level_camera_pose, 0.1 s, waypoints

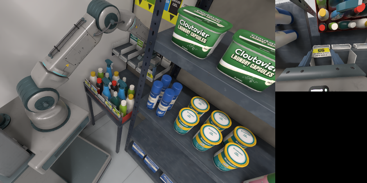R 172 635 754, 14 99 -2, -70 11 70, 64. Base. Camera 1000, 11 75 66, 99 -14 0
R543659439514599498430511570064 B500500500

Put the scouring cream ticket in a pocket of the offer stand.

R543661438511599502429507571054
